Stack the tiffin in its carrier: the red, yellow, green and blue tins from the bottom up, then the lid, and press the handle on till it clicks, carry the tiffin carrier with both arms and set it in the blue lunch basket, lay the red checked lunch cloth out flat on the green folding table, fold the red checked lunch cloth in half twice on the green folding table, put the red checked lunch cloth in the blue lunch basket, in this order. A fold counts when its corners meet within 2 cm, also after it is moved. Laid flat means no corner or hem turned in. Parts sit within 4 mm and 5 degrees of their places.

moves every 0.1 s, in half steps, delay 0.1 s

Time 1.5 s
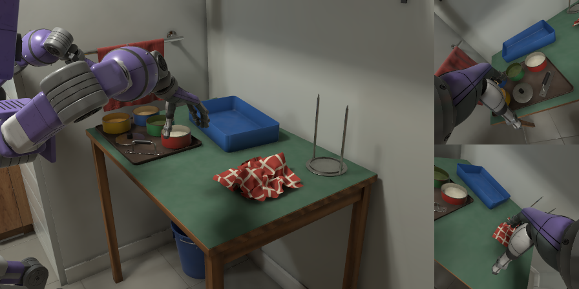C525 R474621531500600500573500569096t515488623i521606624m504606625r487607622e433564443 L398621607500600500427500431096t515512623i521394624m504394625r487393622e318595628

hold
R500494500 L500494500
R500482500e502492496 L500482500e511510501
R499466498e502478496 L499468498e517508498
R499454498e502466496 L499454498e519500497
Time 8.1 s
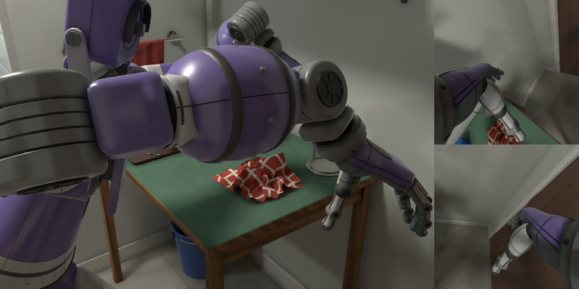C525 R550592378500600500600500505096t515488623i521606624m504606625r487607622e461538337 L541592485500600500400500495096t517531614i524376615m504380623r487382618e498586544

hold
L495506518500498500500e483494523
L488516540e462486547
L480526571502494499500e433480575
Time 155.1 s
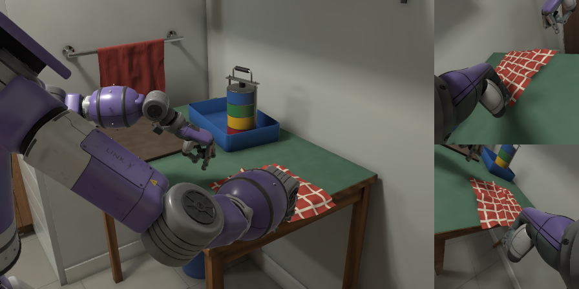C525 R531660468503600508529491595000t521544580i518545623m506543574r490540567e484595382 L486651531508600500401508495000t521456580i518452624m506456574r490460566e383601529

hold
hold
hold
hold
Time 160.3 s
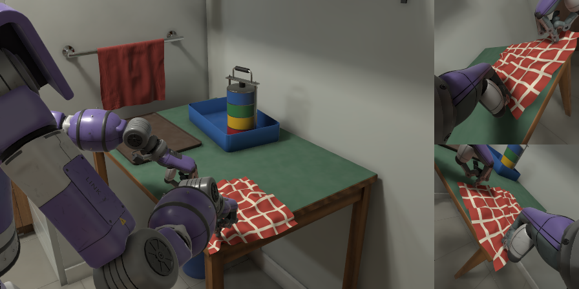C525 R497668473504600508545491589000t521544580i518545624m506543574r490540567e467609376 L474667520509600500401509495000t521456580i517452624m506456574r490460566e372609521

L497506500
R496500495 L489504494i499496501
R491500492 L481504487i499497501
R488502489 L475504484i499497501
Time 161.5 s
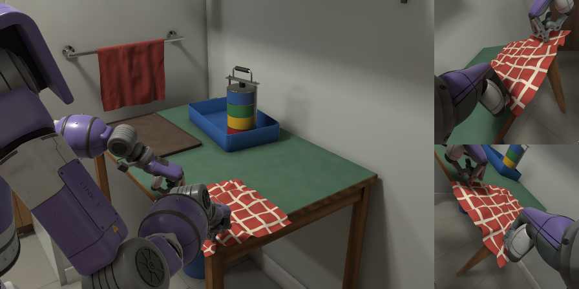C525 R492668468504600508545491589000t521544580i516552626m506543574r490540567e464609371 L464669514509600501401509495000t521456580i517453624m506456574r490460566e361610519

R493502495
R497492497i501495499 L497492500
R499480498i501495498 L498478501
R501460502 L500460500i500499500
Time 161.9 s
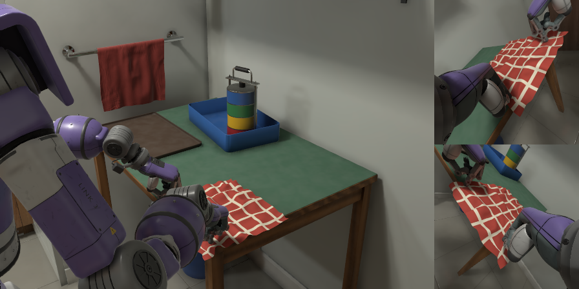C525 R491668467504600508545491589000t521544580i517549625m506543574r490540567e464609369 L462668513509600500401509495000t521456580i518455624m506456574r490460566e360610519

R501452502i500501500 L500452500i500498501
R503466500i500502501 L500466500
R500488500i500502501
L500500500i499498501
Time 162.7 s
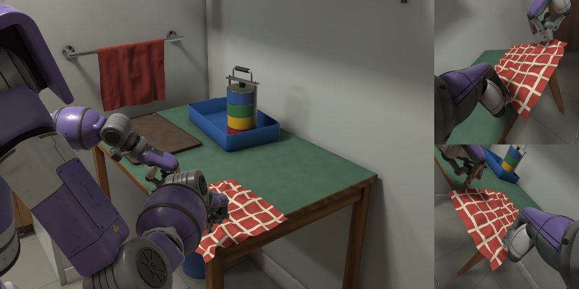C525 R491660468504600508545491589000t521544580i518548624m506543574r490540567e466607369 L462660513509600500401509495000t521456580i517452625m506456574r490460566e360608521

Lt496532543i498454502
Lt495550534i499453497
Lt497544516i501468495
Lt498528501
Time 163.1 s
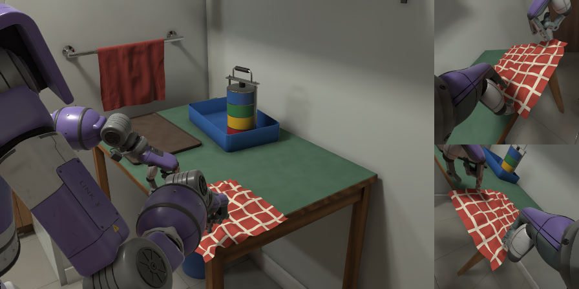C525 R491660468504600508545491589000t521544580i518548624m506543574r490540567e466607369 L462660513509600500401509495047t516492625i515403626m506456574r490460566e360608521

Lt499513498
hold
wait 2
Rt500500506i499508502
Rt498493527i497526504
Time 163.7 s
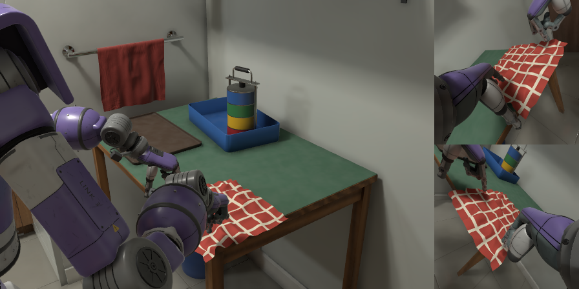C525 R491660468504600508545491589000t521544581i518548625m506543574r490540567e466607369 L462660513509600500401509495071t515512623i516395624m506456574r490460566e360608521

Rt496470542i497545502
Rt495452536i498550498
Rt496451517i500538495
hold
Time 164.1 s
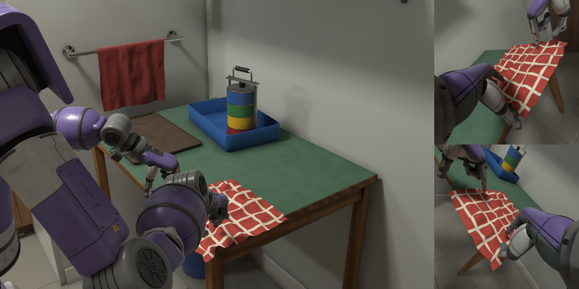C525 R491660468504600508545491589044t517509625i515593627m506543574r490540567e466607369 L462660513509600500401509495071t515512623i516395624m506456574r490460566e360608521

Rt499486498
hold
hold
hold
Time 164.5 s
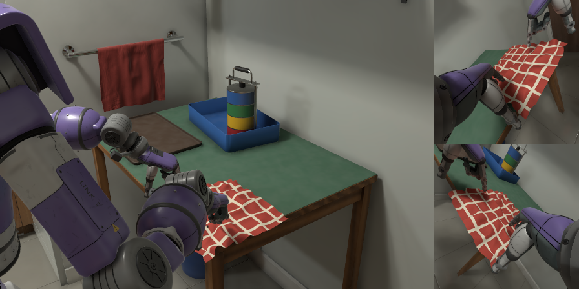C525 R491660468504600508545491589071t515488623i515606624m506543574r490540567e466607369 L462660513509600500401509495071t515512623i516395624m506456574r490460566e360608521

hold
Le500504494
L502500499e499520472
Le496536447
L500500500e499542432
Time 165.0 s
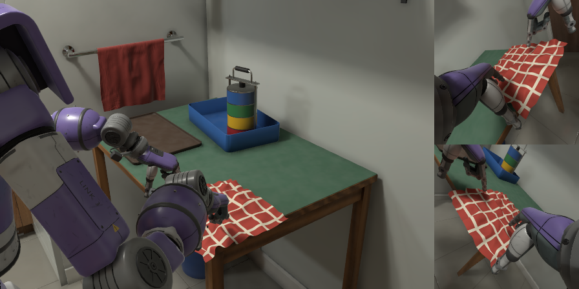C525 R491660468504600508545491589072t515488623i515606624m506543574r490540567e466607369 L462660513509600500401509495071t515512623i516395624m506456574r490460566e359612516

Le502542426
Le508538424
Le513536421
Le519532419
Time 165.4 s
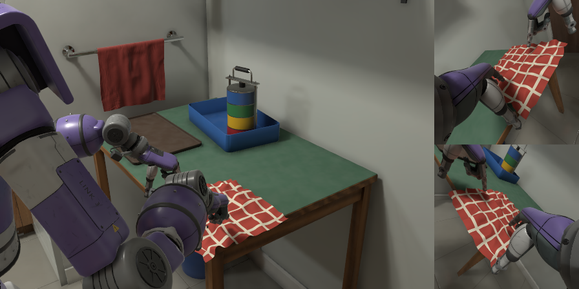C525 R491660468504600508545491589072t515488623i515606624m506543574r490540567e466607369 L462660513509600500401509495071t515512623i516395624m506456574r490460566e361620501

Re514490498 Le518522436
Re531476496 L500500500
Re543466497
Re543464500
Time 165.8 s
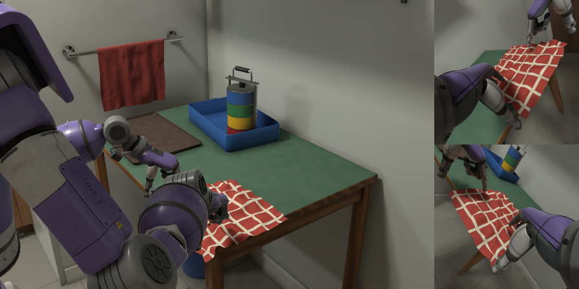C525 R491660468504600508545491589072t515488623i515606624m506543574r490540567e471604368 L462660513509600500401509495071t515512623i516395624m506456574r490460566e363622493

Re540462503
Rt500508502i500498501e535464504 Lt500498501i499508502
R496502495505504496500t500513502i500493502 L496502495500498494500t500493501i499513501
R491502492509506492500t500516501i500489501e488504481 L489504491502494487500t500488501i500516501e468500485
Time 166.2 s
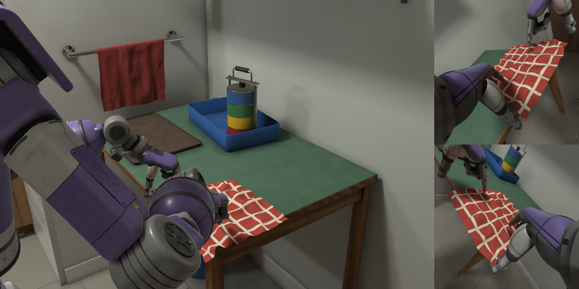C525 R491660468504600508545491589068t515491624i515605624m506543574r490540567e477598368 L462660513509600500401509495069t515511623i515399625m506456574r490460566e362622492

R480504486518510487500t500512500i500488501e462522466 L481504485504490478500t500487501i500512500e447500467
R476502481525514480500t500510500i500488500 L474502480508486469500i500512500e437498449
R469506477528516478500t500511500i500488500 L470504475508484466500i500513500e431496433
R469506477530516476500t500514500i500488500 L469504477509484465500t500497498i500512500e435490429
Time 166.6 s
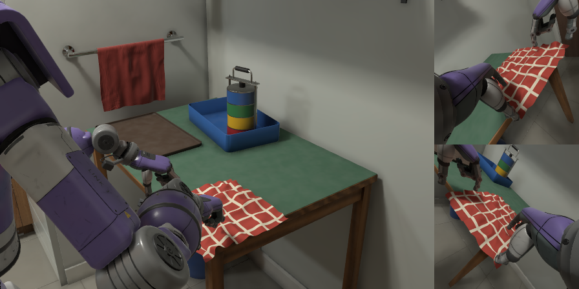C525 R488661465515597521550474583044t515508625i515589626m506543574r490540567e466603360 L459661510525597505404526488045t515496626i515417625m506456574r490460566e350622483

R469506477530516476500t500512500i500488500 L470508478508484464500t500492499i500512500
R470506478530518476500t500510500i500488500 L472508477509484462500t500490500i500505500
R472508477528518478500t500504500 L472508477509484465500t500489500i500505500
R472510477528516478500t501511498i501487498m500500499r500500498e371532493 L472506477509484465500t500489500i500503500
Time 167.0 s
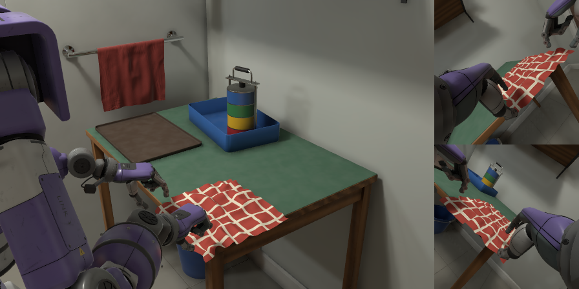C525 R482661461533587537553450569022t515522625i515574626m506543574r490540567e442612354 L453662505548587515416550480031t515488625i515428625m506456574r490460566e340619470

R473510476528516478500t500501500i500497500m499500500r500500499e387522501 L475508477506484465500t500489500
R473512478527516479500t500507498i500492498m499500500 L476508479506486465500t500498499i500504499
R475508484524514482500t502525491i503475491m500500498r500500498 L480506483506488471500t501483496i502520494m500500498r500500498
R482502492517508485500t500503500i500497500m501500500r500500501 L484504488504490480500t500497500i500501500m500500501r500499500
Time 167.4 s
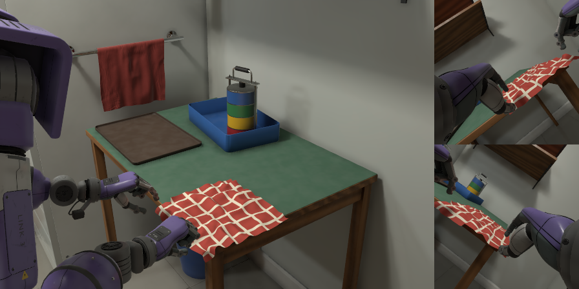C525 R477663457549573548551431552011t516528623i516565624m506543574r490540565e426615354 L449663501565572525433569475019t515479624i515433625m506456574r490460566e335616464

R490500495509504492500t499492502i499509502 L493502492504494489500t501487498i502509498m500500499r500500499
Ri498516504m500500502 Lt500504502i499489503m500500501r500500501
Ri499508502
hold
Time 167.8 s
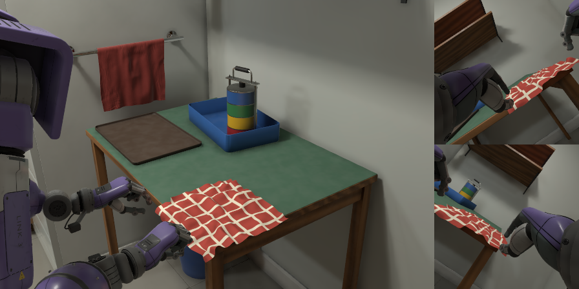C525 R476663456554567551549426546013t515527624i515567625m507543574r490540566e426615355 L447663500568567529439575474009t516470624i516437624m506457574r490460566e336616463

Lt499503500
hold
R501504502503500497500t500496500i500503499 L503506500500500497500t499503500i499497500
R507514505506502495500t500492500i500508499 L510520505502500493500t500508500i500492500
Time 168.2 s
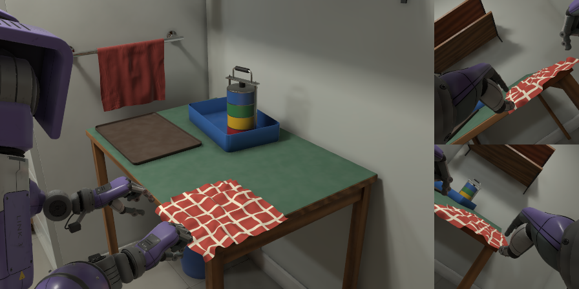C525 R476663456554567551549426546016t515525624i515569626m506543574r490540566e427615355 L447663500569567529439575474016t515475624i515432625m506457574r490460566e336616463

R515524511508502491500i500507500 L518534511505500488500
R520530517511500488500 L525542516505500485500i500495500e544522544
R523528520511498488500 L527540516505500488500e548522540
R528524520 L531530520503500492500
